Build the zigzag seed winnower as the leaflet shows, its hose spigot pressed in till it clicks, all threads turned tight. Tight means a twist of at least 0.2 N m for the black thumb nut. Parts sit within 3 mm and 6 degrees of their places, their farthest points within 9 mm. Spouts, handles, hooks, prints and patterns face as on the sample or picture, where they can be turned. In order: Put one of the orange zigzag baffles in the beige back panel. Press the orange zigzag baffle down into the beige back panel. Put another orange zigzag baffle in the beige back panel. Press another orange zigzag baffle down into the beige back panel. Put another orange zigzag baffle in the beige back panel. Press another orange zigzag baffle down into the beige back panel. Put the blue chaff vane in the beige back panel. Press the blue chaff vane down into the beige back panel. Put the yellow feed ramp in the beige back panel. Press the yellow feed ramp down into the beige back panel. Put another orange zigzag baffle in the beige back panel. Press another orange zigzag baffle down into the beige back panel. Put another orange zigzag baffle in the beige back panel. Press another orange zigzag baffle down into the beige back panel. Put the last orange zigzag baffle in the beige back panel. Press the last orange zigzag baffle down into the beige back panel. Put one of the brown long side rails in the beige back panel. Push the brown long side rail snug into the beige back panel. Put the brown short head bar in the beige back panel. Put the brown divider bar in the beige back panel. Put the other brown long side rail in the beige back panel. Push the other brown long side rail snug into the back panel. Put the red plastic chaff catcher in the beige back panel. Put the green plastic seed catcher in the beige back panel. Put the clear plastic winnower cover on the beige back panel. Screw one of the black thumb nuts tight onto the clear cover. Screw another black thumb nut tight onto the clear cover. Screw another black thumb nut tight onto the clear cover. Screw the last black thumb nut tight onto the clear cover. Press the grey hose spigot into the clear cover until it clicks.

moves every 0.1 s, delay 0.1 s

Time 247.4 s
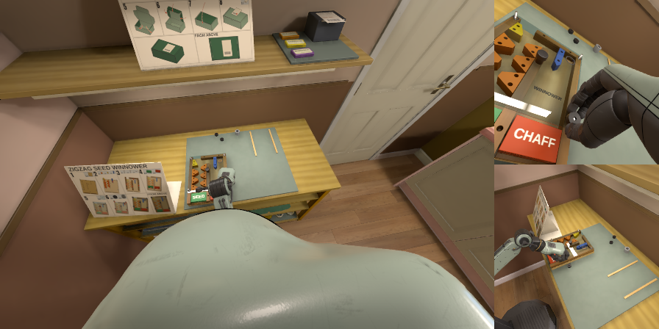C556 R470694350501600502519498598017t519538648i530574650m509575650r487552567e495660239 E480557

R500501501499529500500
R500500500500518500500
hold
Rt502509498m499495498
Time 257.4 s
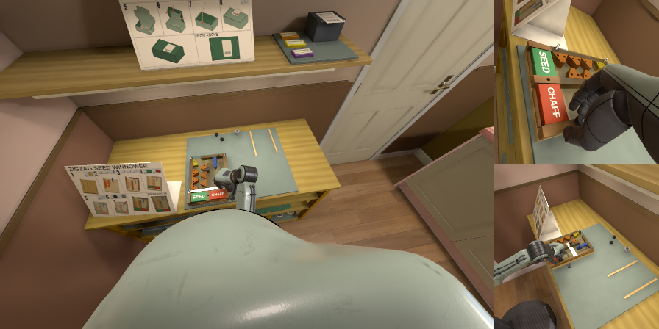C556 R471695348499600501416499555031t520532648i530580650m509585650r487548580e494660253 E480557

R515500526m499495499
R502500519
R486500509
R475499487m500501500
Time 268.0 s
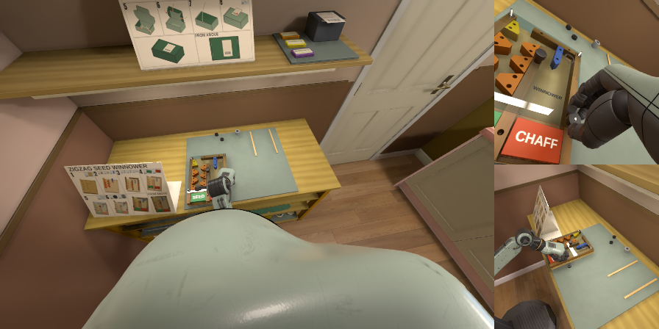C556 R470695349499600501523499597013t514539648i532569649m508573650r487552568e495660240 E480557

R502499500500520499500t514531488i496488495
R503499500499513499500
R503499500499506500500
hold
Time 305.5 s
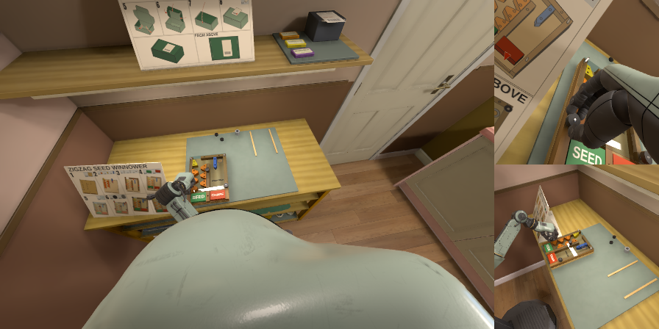C556 R420695343500600501498499600014t513538648i531570650m508573650r487551567e484659254 E480557

R501499499499503500500
R501499499499510500500t516531488i496483493
R500499500500516500500
R499499500500517500500i495481492m501486493
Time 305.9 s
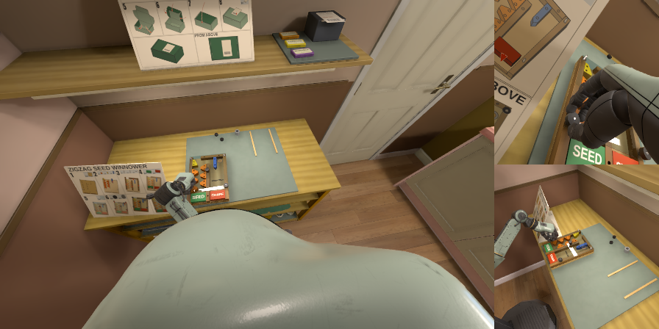C556 R420695343499600500508500600012t515539648i532571650m506569649r486552568e482659255 E480557

R499499500500513499500
R499499500500507499500
hold
Rt517531488
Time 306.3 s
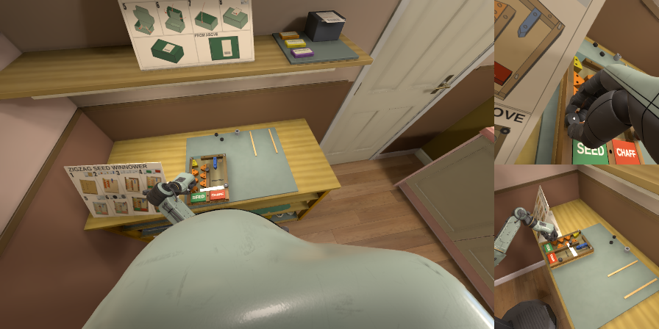C556 R420695343500600501523499597013t514539648i532571650m507570649r486552568e480658257 E480557

hold
R499499500500503501500
R499499500500510501500
R499499500499516500500
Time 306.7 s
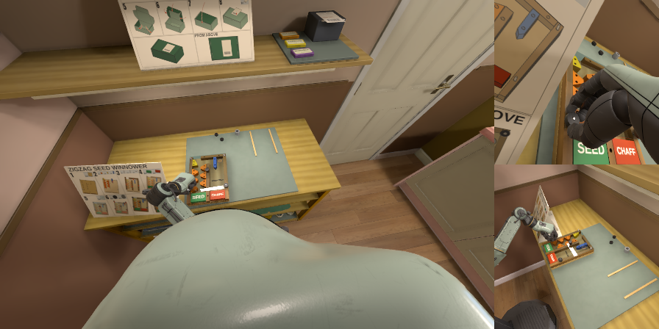C556 R420695343500600501529499596013t515539648i532571650m507570649r486552568e479658257 E480557

R499499500499517500500t518531488i496480492
R499499500500513500500
R499499500500507500500
Rt519531487i494481492
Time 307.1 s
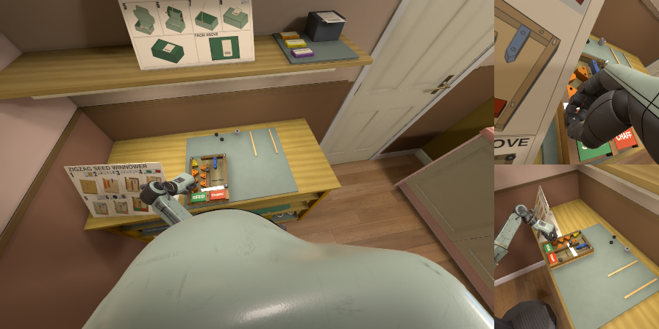C556 R420695343500600501545499589013t518539648i533570650m508571649r486552568e475657260 E480557

hold
Rt511530488
hold
Rt508526490i497484494m500487494
Rt504511497i499493498m500494498
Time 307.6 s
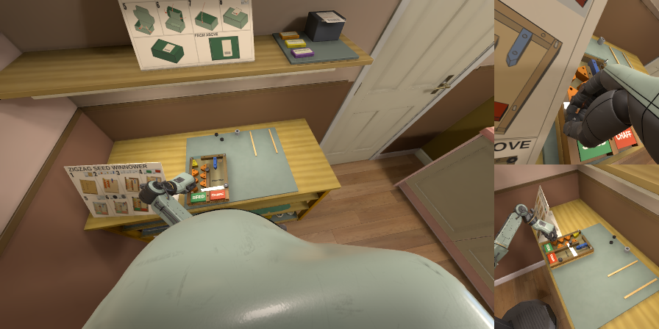C556 R420695343500600500545500589013t523538648i532570650m507571649r486552568e474657260 E480557

Rt500499500i500501500m500501500
R500499499500502500500
Ri499501500
R500500499t501500500i499500500m500500499
R500500499500501500500t501498500i499502500m500501500
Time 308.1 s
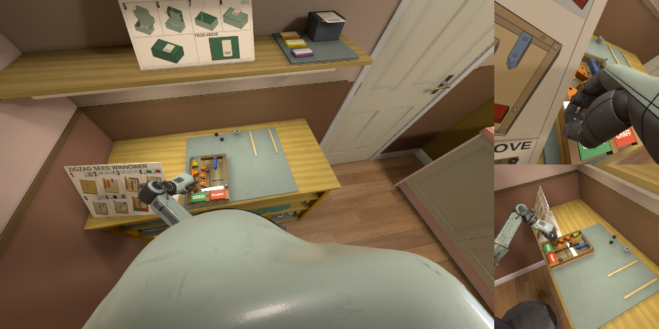C556 R420694343500600500547500589018t522537649i532573651m507573650r486552568e474657261 E480557

Rt500494499i499507499m500505499r500499502
Rt498492500i499511499m501509500r500498506
Rt498495501i499510499m501510500r500499506
Rt498498501i500504500m501505501r500499507
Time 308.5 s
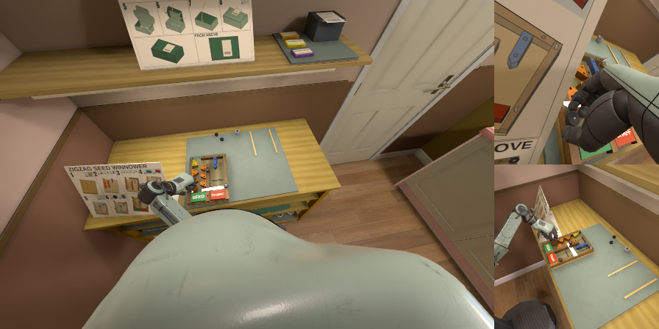C556 R420694343500600500547500588034t521530649i530583650m508582650r487550573e474657261 E480557

Ri500499500m501500500r500499506
Rm500498500r500499505
R500499500m500499500r500499503
hold
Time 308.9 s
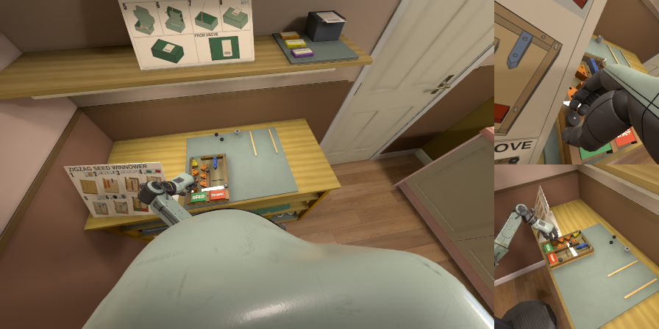C556 R420694343500600500547500588034t520530649i530582650m508582650r487549579e474657261 E480557

hold
Rt499501500
R501500500500499500500
R501500501500496500500
R501500501500490500500
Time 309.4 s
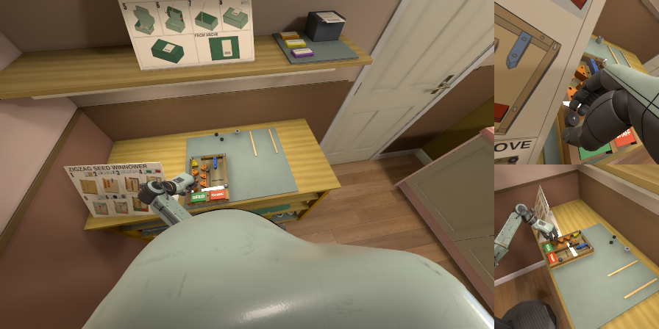C556 R420694343500600500545500589033t519530649i530582650m508582650r487548580e475657260 E480557

R500500500500481500500
R500500500500473500500
R501500500500470500500
R500500499500470501500
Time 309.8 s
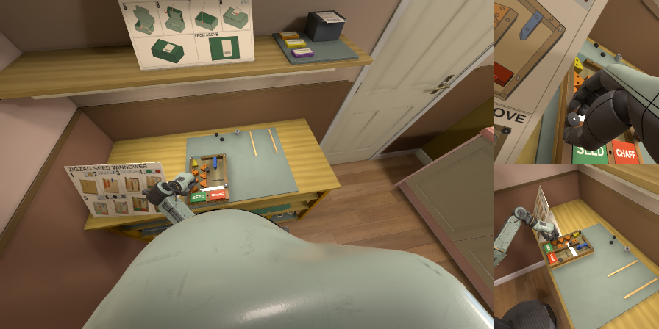C556 R420694343501600500510500600033t519530649i530582650m508582650r487548580e482659256 E480557

R500500500500470501500
R500500500500470500500
R500500500500470500500
R500500501500470501500
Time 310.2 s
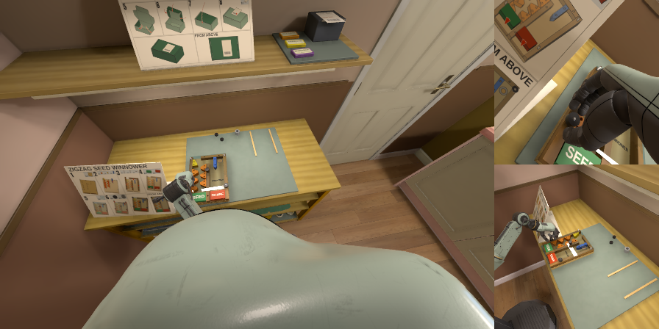C556 R420694343501600500464501593033t519530649i530582650m508582650r487548580e487659253 E480557

R501500500500471501500
R501499500501475501500
R500499500500487501500
R500500500500497500500
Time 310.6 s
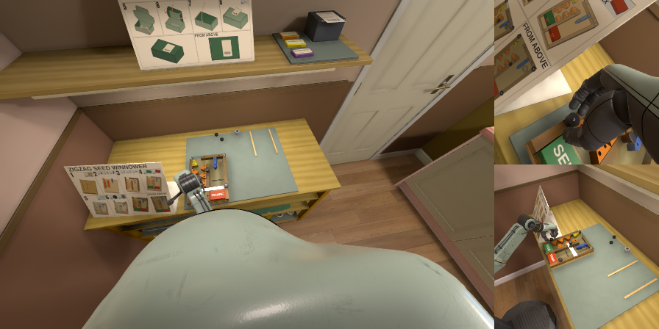C556 R420694343499600500435499576033t519530649i530582650m508582650r487548580e488659253 E480557

hold
R500500500500500500500
R500500500
Rt500504500i500498501m500497500
Rt500506500i500496501m500495500
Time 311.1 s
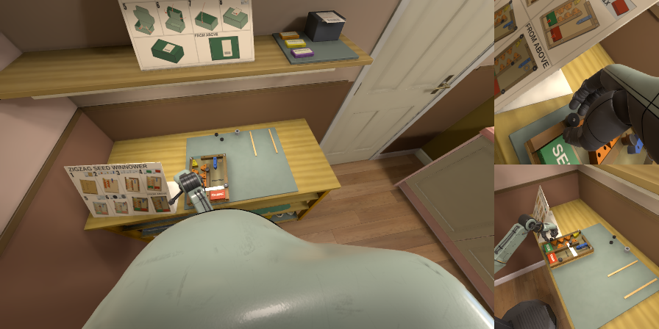C556 R420694343500600500435499576032t519531649i530582650m508582650r487548580e488659253 E480557

Rt500506500i500495500m500495500
Rt500505500i500493500m500495500
Rt500501500i500493500m500495500
Ri500494500m500495500
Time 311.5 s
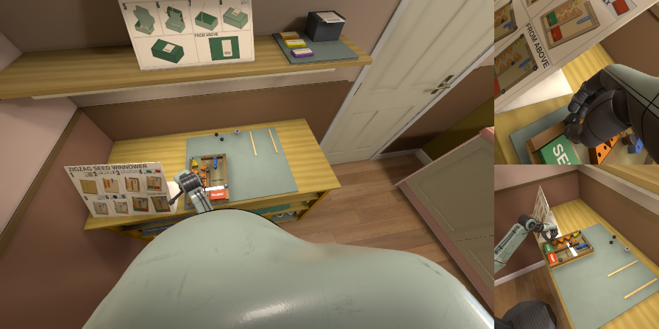C556 R420694343500600500435499576020t519536649i531575651m508576650r487548580e488659253 E480557

Rt500502499i500498499m500499499
Rt501513497i499495498m500496498r500500499
Rt502525492i498489496m499491496r500500497
Rt504535486i498484494m499485493r500500496
R500500500500504500500t503528489i498486495m499488494
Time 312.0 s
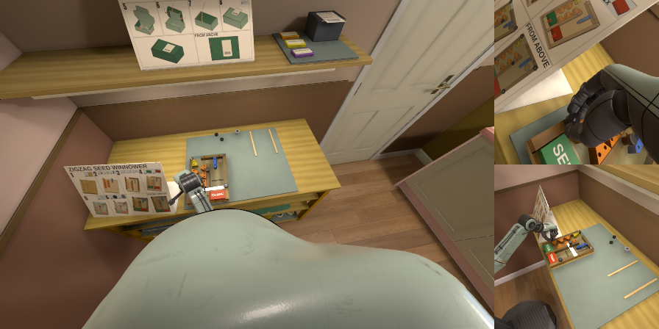C556 R420694343500600500435500576016t520539648i531573650m508574650r487548577e488659253 E480557

R500500501500514500500t502522492i498488496m500490495r500500497
R500500501500522500500t502525491i498487496m499488495r500500497
R500500500500526500500t503524492i498488496r500500497
R500499500500526500500t504522493i498490497m499488496r500501497
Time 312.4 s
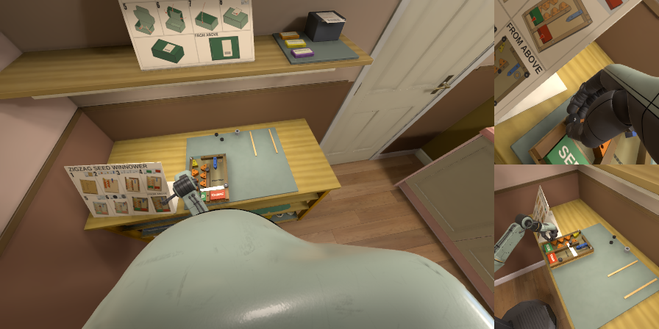C556 R420694343500600500459500591014t516539648i531571650m508575649r487548573e488659252 E480557

R500499501500526500500t506522493m500488495r500501497
R501500501500524500500t508523493r500501497
R501500501500519499500t511526491i497489496m500486494r500501497
R502499501500514499500t513529489i497489495m499484493
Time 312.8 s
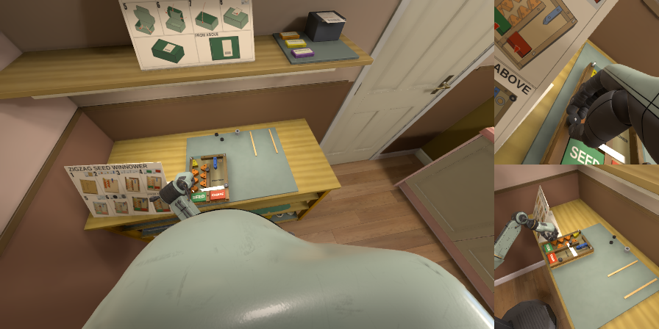C556 R420694343500600500492500600012t512540647i531569649m508575650r487550569e485659254 E480557

Rt515530488i497488495m499483492r500501498
Rt516530488r500502499
Rt517530488m499482492
hold
R503500501500504500500
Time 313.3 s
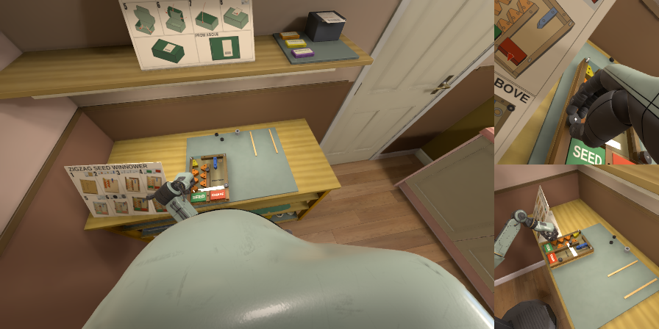C556 R420694343500600500498500600012t512541647i532568649m509575650r487552567e484659254 E480557

R503500501500511500500t518530488m498482491
R503500501500516500500
R503500501500517500500
R503501500500513500500t519530488
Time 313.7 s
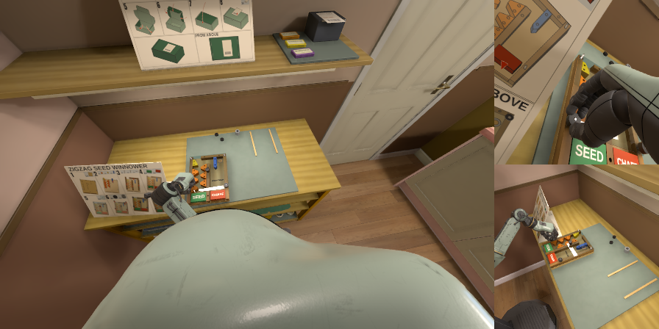C556 R419694343499600501514499599011t513541647i532568649m508575650r487552568e481658256 E480557

R503502500499507499500t519528489m499483492
Rt505522491m499488495
hold
hold
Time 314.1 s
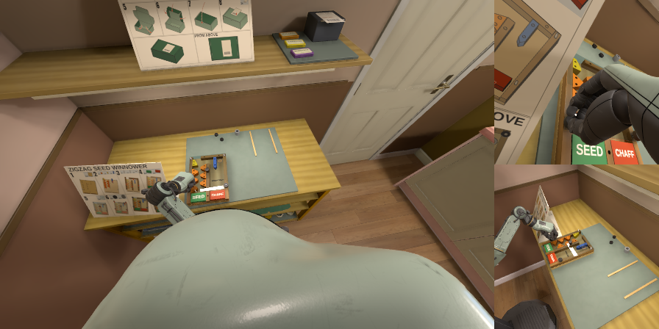C556 R420693343500600501522499597003t518547646i531566648m508572649r487552567e480658257 E480557

R502501499t505523490m500488494
R502496499
R502492499
R501488499
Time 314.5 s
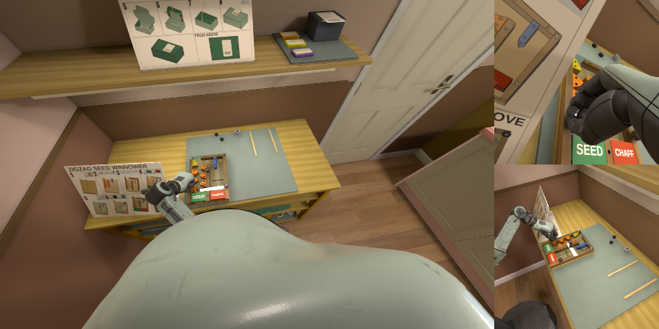C556 R420692343500600500523500597003t518547646i530566648m508572649r487552568e480658257 E480557

R500485499
R499486499
R499490500
hold
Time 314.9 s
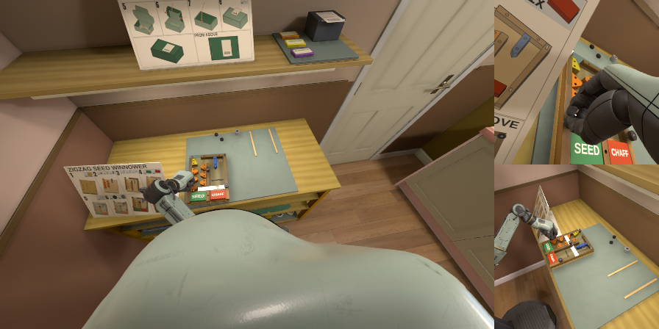C556 R420688343500600500523500597003t518548646i530567649m508573650r487552567e478658258 E480557

R498493499
hold
hold
hold
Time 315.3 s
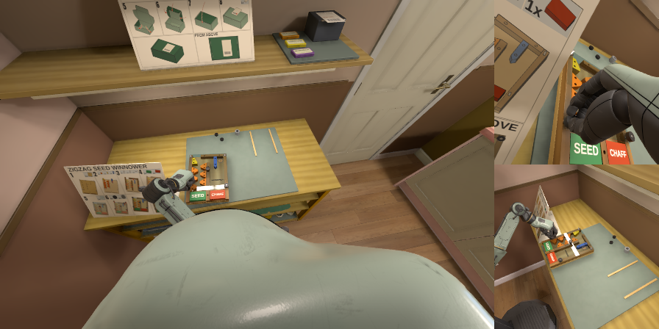C556 R420688343500600500523500597003t518548646i530567649m508573650r487552567e478658258 E480557

R498499499t505520491i498490496m499487494
Rt504509496i499498498m500493496r500498503
R499497498t502492501i500508501m500503499r500496508
Rt501482502i501514501m500509500r500499508
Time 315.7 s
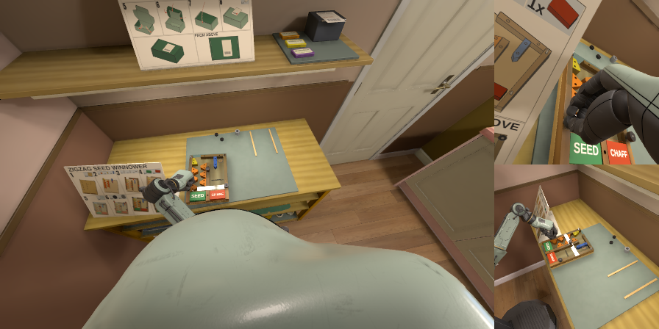C556 R420688343500600500523500597000t520553644i530566648m508569647r487551569e478658258 E480557

Rt499478505i501514502r500499507
Ri500508501r500500505
Rr500499504
hold
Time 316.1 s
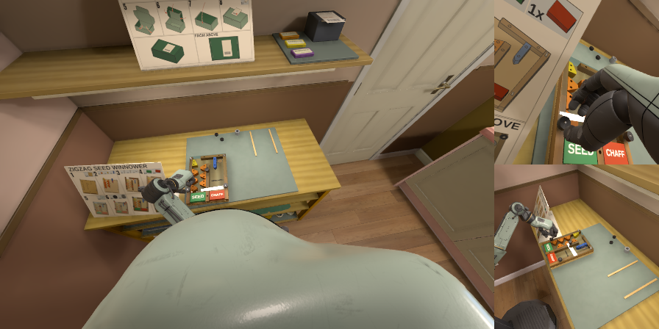C556 R420687343500600500523500597032t519531649i531582650m508582650r487549578e478658258 E480557

hold
hold
hold
hold
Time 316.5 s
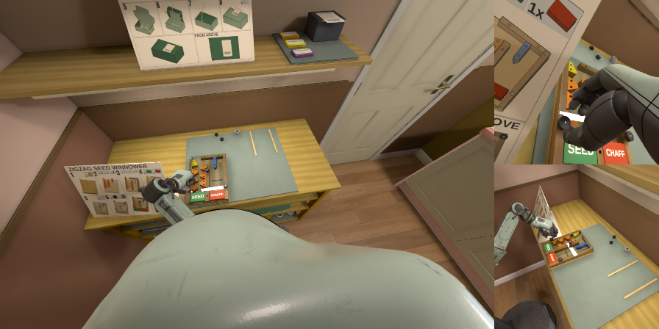C556 R420687343500600500523500597033t519530649i530582650m508582650r487549580e478658258 E480557

R500500501500496500500
R500500501500491500500
R500499500500483500500
R500499500500476500500
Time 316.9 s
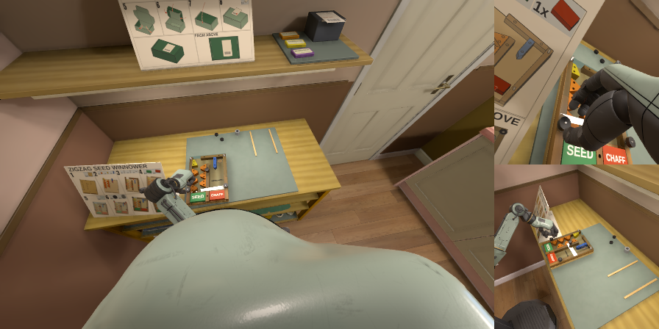C556 R420687343500600500508500600033t519530649i530582650m508582650r487549580e481658257 E480557

R501500500500471501500
R500500500500469501500
R500500501500468501500
R500500501500468500500
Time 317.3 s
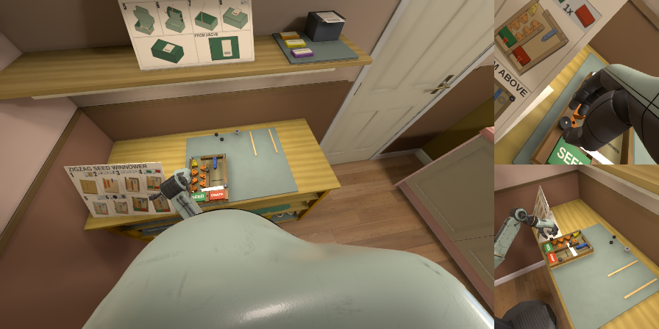C556 R419687343500600500463500593033t519530649i530582650m508582650r487549580e486659254 E480557

R500500501501468500500
R500500501500468501500
R500500500500470501500
R500500500500473500500
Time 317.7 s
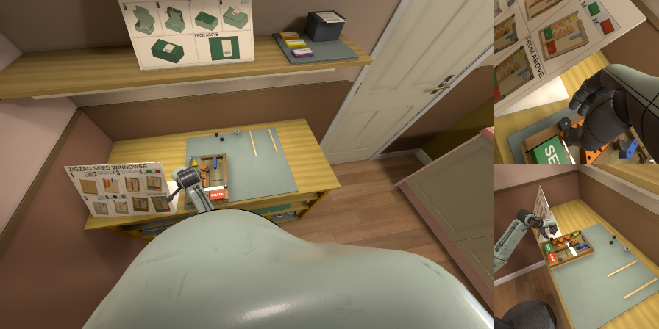C556 R419687343500600500424499565033t519530649i530582650m508582650r487549580e486659257 E480557

R500501501500480500500
R500501501499488500500
R500501500499495500500
hold
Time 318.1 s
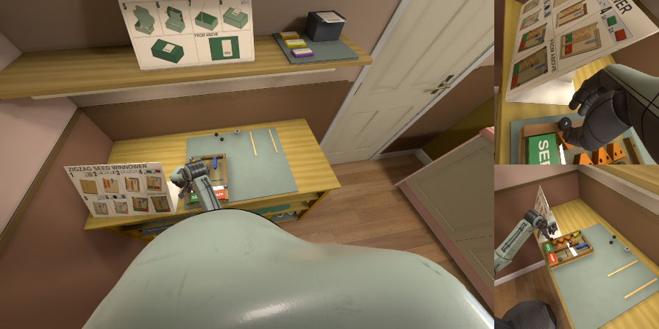C556 R419688344500600500412500548033t519530649i530582650m508582650r487549580e485658261 E480557

R500500499500500500500
hold
R500501500
R500505500
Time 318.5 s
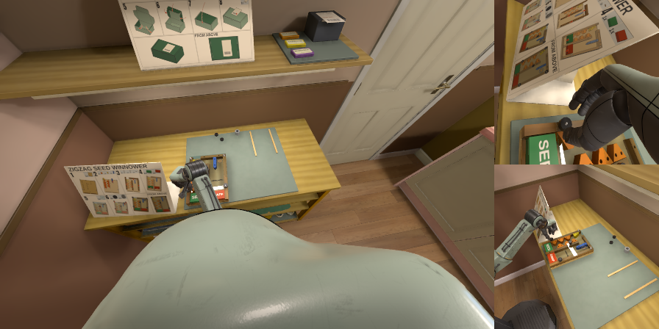C556 R419688343500600500412500547033t519530649i530582650m508582650r487549580e485658261 E480557

R500510499
R500512499
R500512500
R500510500
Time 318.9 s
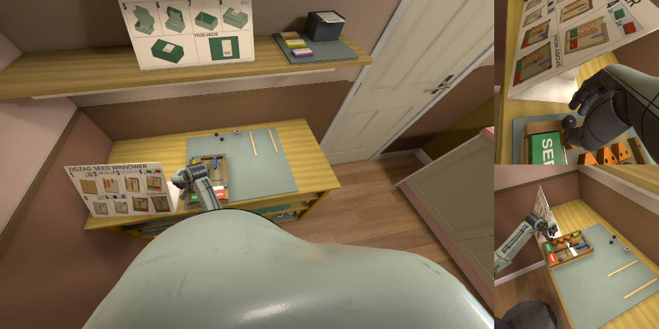C556 R419693343500600500412500548033t519530649i530582650m508582650r487549580e486658260 E480557

R500506500
R500503500
hold
hold
